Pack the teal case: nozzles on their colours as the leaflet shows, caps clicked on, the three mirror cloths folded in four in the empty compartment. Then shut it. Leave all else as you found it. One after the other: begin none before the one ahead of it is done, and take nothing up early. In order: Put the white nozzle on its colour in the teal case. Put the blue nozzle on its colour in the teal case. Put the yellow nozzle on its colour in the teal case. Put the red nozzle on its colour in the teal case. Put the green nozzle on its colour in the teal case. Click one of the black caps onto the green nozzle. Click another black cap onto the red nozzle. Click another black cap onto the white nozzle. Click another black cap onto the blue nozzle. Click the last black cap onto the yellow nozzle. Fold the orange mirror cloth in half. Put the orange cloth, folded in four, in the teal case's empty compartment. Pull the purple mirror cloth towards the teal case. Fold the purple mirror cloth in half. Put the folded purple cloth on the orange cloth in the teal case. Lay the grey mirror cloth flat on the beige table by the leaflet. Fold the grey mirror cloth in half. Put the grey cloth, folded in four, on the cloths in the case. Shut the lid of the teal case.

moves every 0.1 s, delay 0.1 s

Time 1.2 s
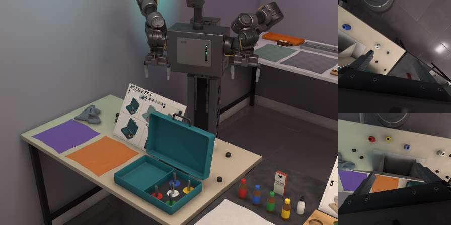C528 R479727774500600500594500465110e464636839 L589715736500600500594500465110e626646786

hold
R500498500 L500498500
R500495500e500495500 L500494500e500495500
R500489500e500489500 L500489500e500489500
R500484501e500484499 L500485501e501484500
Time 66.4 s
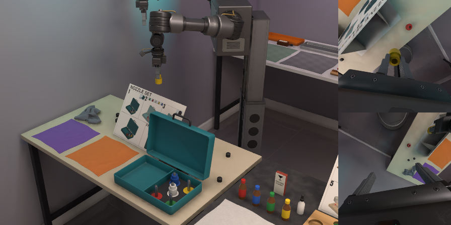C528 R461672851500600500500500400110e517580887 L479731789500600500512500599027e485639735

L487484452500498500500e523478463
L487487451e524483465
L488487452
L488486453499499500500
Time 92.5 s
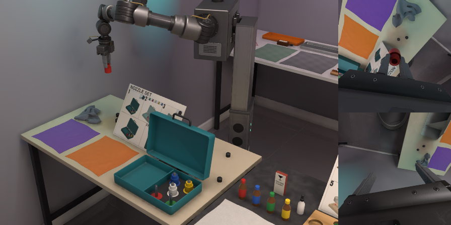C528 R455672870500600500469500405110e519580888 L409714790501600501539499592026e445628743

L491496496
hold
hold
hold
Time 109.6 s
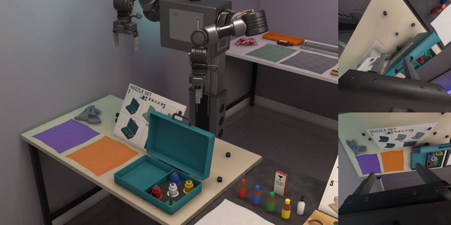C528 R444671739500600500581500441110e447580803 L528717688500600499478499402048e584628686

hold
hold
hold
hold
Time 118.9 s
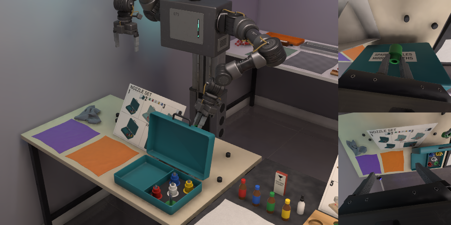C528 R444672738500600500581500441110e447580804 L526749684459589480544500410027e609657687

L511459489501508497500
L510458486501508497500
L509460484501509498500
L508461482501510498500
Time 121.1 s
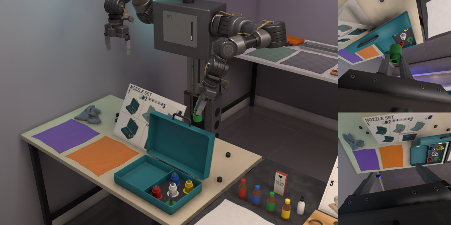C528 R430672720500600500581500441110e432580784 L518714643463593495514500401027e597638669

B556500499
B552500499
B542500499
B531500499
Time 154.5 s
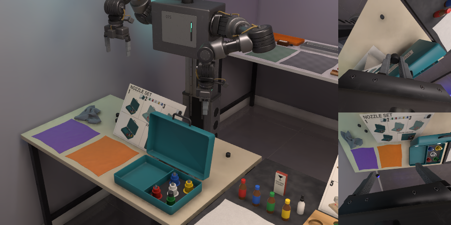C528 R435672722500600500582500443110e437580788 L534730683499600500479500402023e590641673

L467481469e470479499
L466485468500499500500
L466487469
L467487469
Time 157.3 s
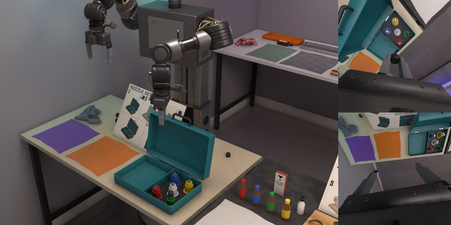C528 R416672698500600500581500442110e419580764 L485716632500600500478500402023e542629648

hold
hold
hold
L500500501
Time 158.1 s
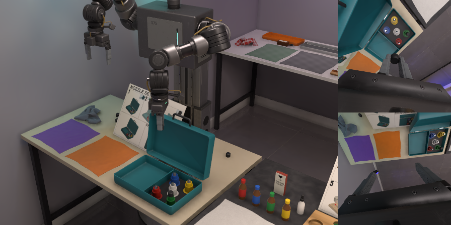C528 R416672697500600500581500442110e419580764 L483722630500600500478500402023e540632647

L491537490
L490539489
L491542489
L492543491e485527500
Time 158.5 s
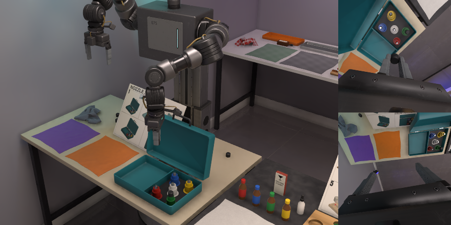C528 R416672698500600500581500442110e419580764 L479738626500600501478501402023e532642646

L494544494e486526500
L497544497
L499544499
L500544501
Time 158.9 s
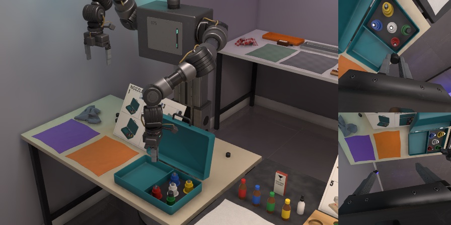C528 R416672697500600500581500442110e419580764 L477757624500600501478501402023e526655647

L500539501
L500532500
L499525500
L500517500
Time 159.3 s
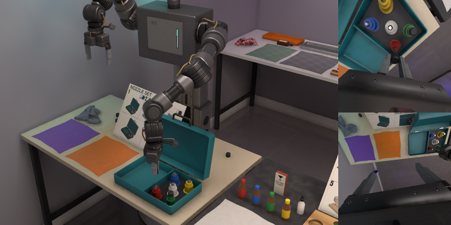C528 R416672697500600500581500442110e419580764 L477774624500600501478501402023e521669650

L500508500
hold
hold
hold
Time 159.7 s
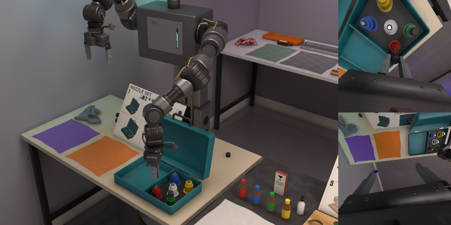C528 R416672698500600500581500442110e419580764 L477776624500600500478500402023e521671650

L500503500500499500500
L500507500
L500512500
L500514500
L501517500
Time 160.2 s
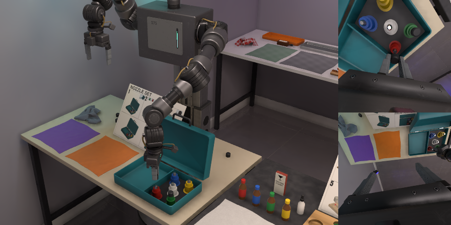C528 R416672698500600500581500442110e419580764 L477779624500600500479500402023e520673651

L501516499499500500500
L500512499
L499507500
L500503500
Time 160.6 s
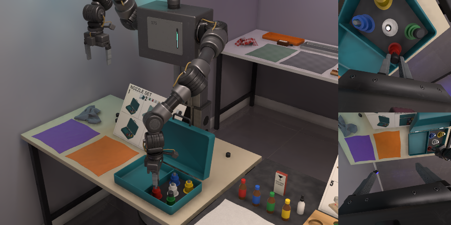C528 R416672698500600500581500442110e419580764 L477785623500600500479500402023e518678653

hold
hold
hold
L500500500
L500501500
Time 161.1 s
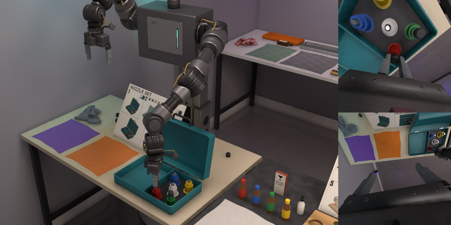C528 R416672698500600500581500442110e419580764 L477786623500600500479500402023e517679653

L500503500
L500503500
L500503500
L500503500
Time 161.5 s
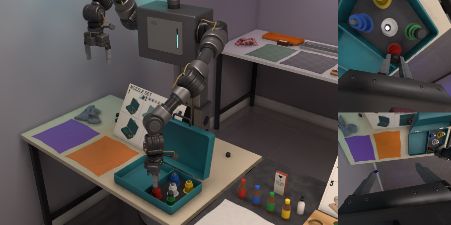C528 R416672698500600500581500442110e419580764 L477787623500600500479500402023e517680654

L500503500
L500502500
L500503501
L500503501
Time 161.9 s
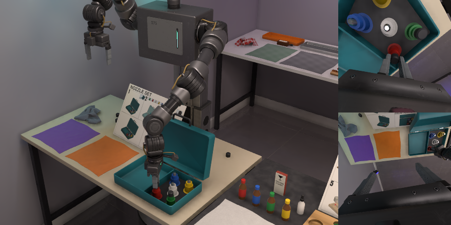C528 R416672698500600500581500442110e419580764 L477789623500600500479500402023e517681654

L500503500
L500503500
L500503501
L500504501
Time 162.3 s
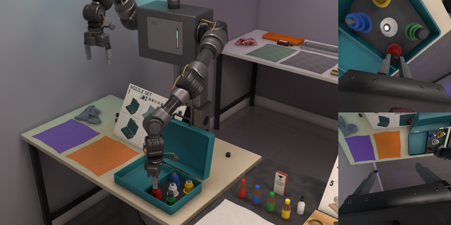C528 R416672698500600500581500442110e419580764 L477789623500600499479499402023e516682655

L500506501
L500507501
L500500499
hold
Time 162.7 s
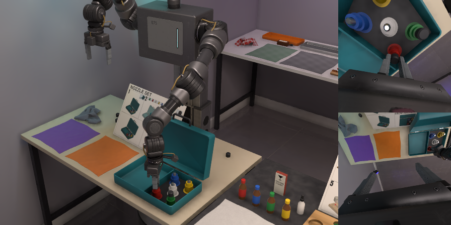C528 R416672698500600500581500442110e419580764 L477790623500600499479499402023e516683655

hold
hold
hold
hold
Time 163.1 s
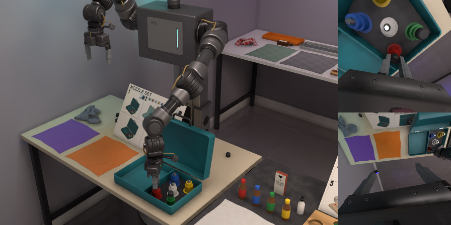C528 R416672698500600500581500442110e419580764 L477790623500600499479499402023e516682655

L500499500
L500498500
hold
hold
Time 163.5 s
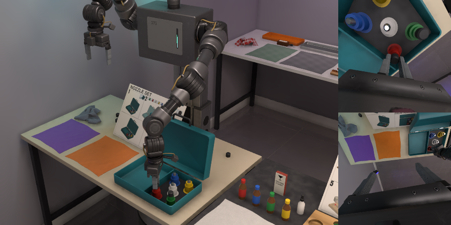C528 R416672697500600500581500442110e419580764 L477790623500600500479500402023e516682655

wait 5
L500500500
hold
hold
hold
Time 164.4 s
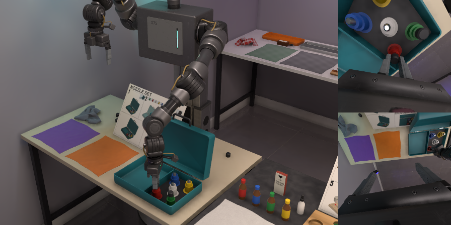C528 R416672698500600500581500442110e419580764 L477790623500600500479500402023e516682655

L500500500500500500513
hold
hold
hold
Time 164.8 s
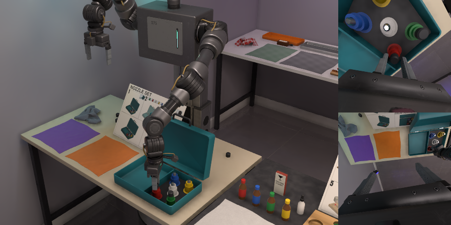C528 R416672698500600500581500442110e419580764 L477790623500600500479500402036e516682655

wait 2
L500488501
L500476500
L500466500
L501462501500500500508
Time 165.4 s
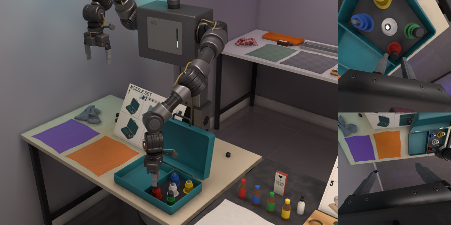C528 R416672697500600500581500442110e419580764 L477781623500600499479499402036e520676651

L501460501500503500500
L502463502501506500500
L501469502501511500500
L501474502501515499500e503475498
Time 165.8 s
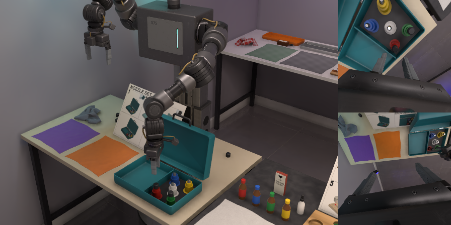C528 R416672698500600500581500442110e419580764 L478767624499600500473499404044e524666648

L502474502500517499500
L502471503500518500500
L503468503500518500500
L503468503501517500500
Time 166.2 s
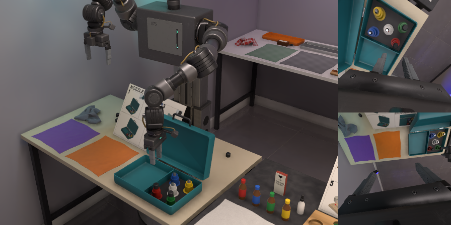C528 R416672698500600500581500442110e419580764 L478755625500600499449499414044e527655647

L502468503501517500500
L502469503500517500500
L504470504500517500500
L506470505500517499500
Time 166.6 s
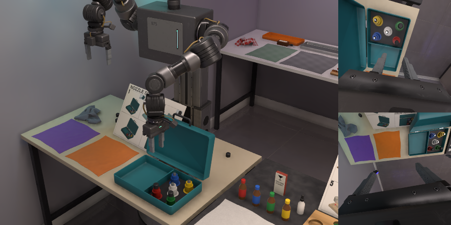C528 R416672698500600500581500442110e419580764 L480741626499600500429499430044e530645647

L509473507500517499500e513483500
L513476509501517500500
L520477512501516500500
L528477516500515500500
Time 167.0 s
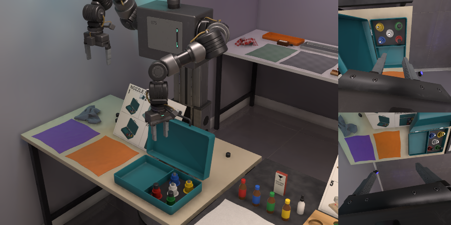C528 R416672698500600500581500442110e419580764 L484730629500600500414500450044e537636647

L535480520500514500500
L540486523500512500500
L542490524501510500500
L542491524501510500500e543493507
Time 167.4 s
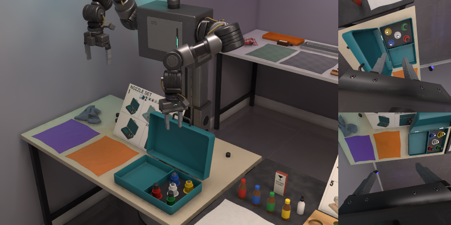C528 R416672698500600500581500442110e419580764 L500722637500600499405499468044e553630647

L542492524500510499500e542493509
L541492524500509499500e541497510
L536493522501508499500e538499510
L531494518501507500500e532499511
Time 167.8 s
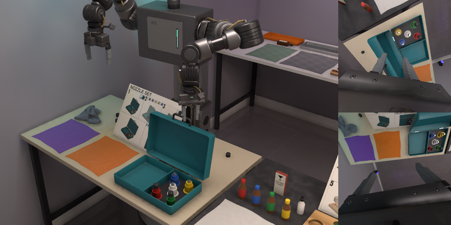C528 R416672698500600500581500442110e419580764 L519719647500600499401500483044e576627651

L524496514501506500500e525501509
L517497510501504499500
L508499505
hold
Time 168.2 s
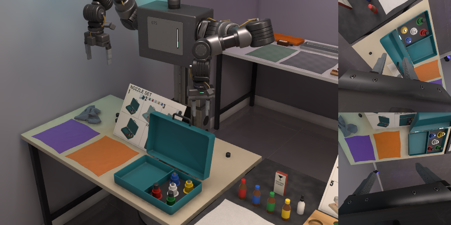C528 R416672698500600500581500442110e419580764 L527717652500600500401500489044e584628653

L499500500500500500500
hold
hold
B493500500
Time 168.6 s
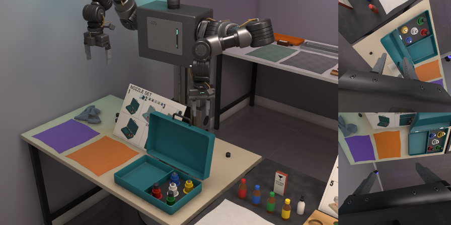C528 R416672698500600500581500442110e419580764 L527717652500600500401500489044e584628653

B481500501
B469500502
B458500503
B448500503
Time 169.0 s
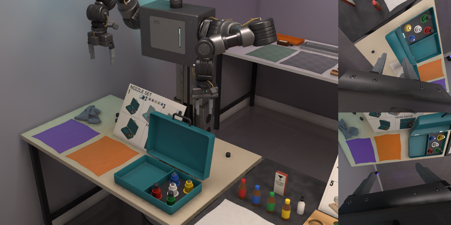C528 R421673704501600501581500442110e423580770 L532718658501600501401501489044e589628660

B442500503
B438500503
B437500504
B440500504
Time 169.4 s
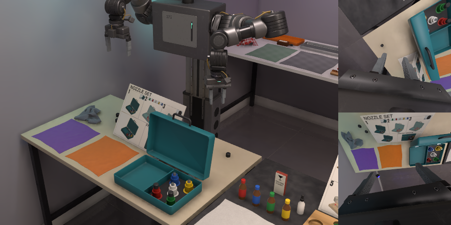C528 R438672726500600500582500443110e438580789 L549717681500600500401500488044e604628680

B445500503
B454500502
B464500502
B476500502
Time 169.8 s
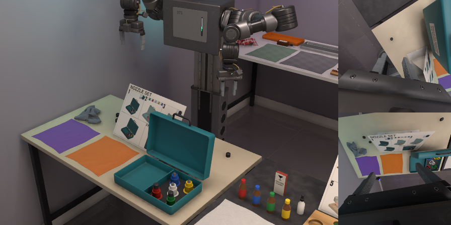C528 R452671744500600500582500443110e452580808 L564717701500600500401500487044e619628701

B488500501
hold
hold
hold
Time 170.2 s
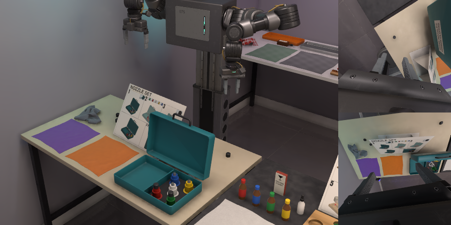C528 R455672747500600500583500444110e456580813 L567717704500600500401500487044e624628707

hold
hold
hold
hold
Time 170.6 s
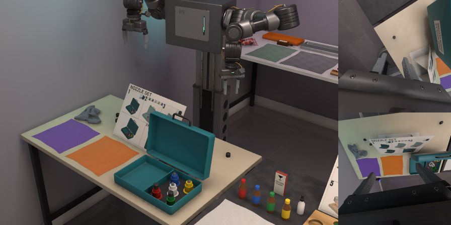C528 R455672747500600500583500444110e455580813 L567717704500600500401500487044e623628706

hold
L499510499
L500520500
L501529501
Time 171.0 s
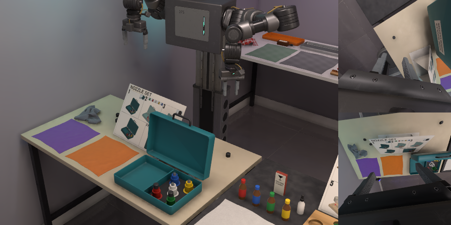C528 R454672746500600500583500444110e455580813 L566720703500600500401500487044e623629706

L501535501
L501541500
L500545499e495532492
L500546499e496537493
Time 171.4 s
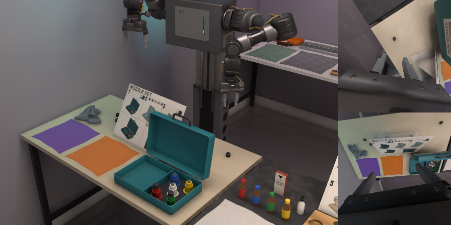C528 R454672747500600500583500444110e455580813 L567736703500600500401500487044e620637703

L501545500e496537495
L501545500e495532496
L501545501
L500545500
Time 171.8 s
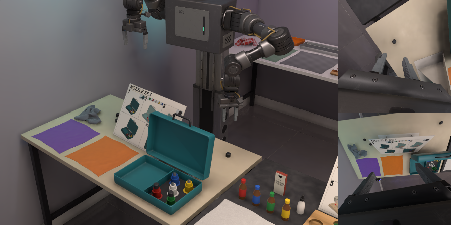C528 R454672747500600500583500444110e455580813 L567756703501600501401501487044e618652700

L500545500
L500545500
L500544500e493533502
L500539500e495530503
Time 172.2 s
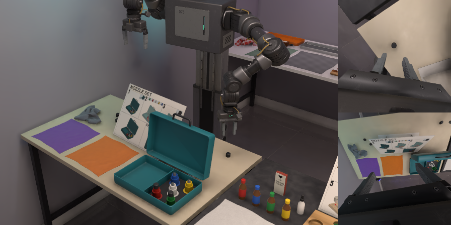C528 R454672747500600500583500444110e455580813 L567776703501600500401501487044e614665699

L500532500
L500525501
L500517501
L499509500
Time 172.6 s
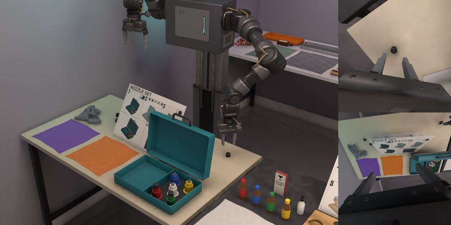C528 R454672747500600500583500444110e455580813 L567790703500600500401500487044e611677701

hold
hold
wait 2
L501505501500499500492
L501510501
